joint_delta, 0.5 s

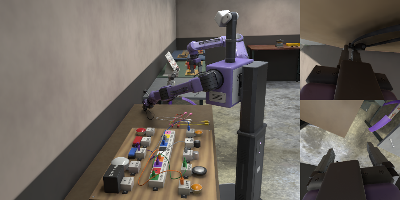R joints 144 48 45 107 -27 -110 10, 459 -274 279, -6 -15 -99, 93 -37 0, 94. L joints 70 11 86 50 -130 -31 -125, 755 34 21, 74 -28 -62, 35 94 0, 12. Torso joints 744. Base. Camera -718 1663 749, 63 -72 -29, -76 -65 -4

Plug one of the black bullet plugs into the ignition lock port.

L485497515550410418642512 B500500500
